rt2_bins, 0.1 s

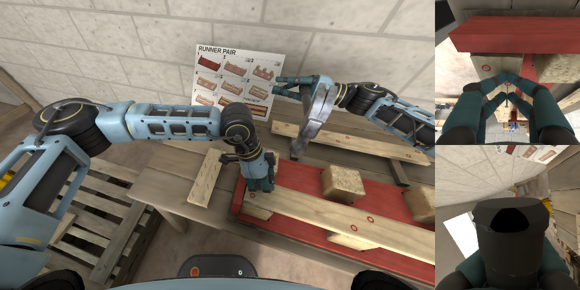R 585 -200 260, 38 93 1, -29 12 -95, 0, tips 19 22 127, 19 32 141, -19 13 140, -19 -12 140. L 329 -134 103, -15 -43 -89, 95 -30 -1, 0, tips 19 6 131, 19 -8 131, -19 -9 131, -19 8 131. Base. Head 0 50. Camera 131 -2 515, 63 0 -77, 0 -100 0

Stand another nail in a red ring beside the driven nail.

0 128 128 128 128 128 128 255 128 128 128 128 126 126 127 127 128 128 128 128 128 128 128 128 128 128 255 128 129 128 128 127 128 128 127 128 128 130 128 128 128 128 128 128
